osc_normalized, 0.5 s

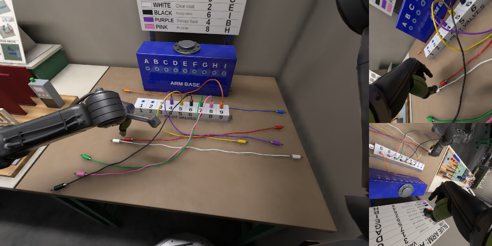R 634 -160 475, 80 -2 -60, -39 74 -54, 15, tips 15 26 124, 15 68 125, 6 44 74, -10 40 66, -21 39 60. L 483 137 72, 6 28 -96, -98 18 0, 14, tips 15 -26 125, 15 -68 126, 6 -43 74, -10 -40 66, -22 -39 60. Base. Head -8 49. Camera 101 -11 505, 65 -9 -75, -14 -99 0

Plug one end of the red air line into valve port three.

[0.000, 0.002, 0.000, 0.000, 0.000, 0.000, 0.71, 0.000, 0.000, 0.000, 0.000, 0.000, 0.000, 0.000, 0.000, 0.000, 0.000, 0.000, 0.000, 0.000, 0.000, 0.000, -0.008, 0.008, -0.146, -0.085, 0.019, 0.021, 0.71, 0.000, 0.000, 0.000, 0.000, 0.000, 0.000, 0.000, 0.000, 0.000, 0.000, 0.000, 0.000, 0.000, 0.000, 0.000, 0.000, 0.000, 0.000, 0.000, 0.000]
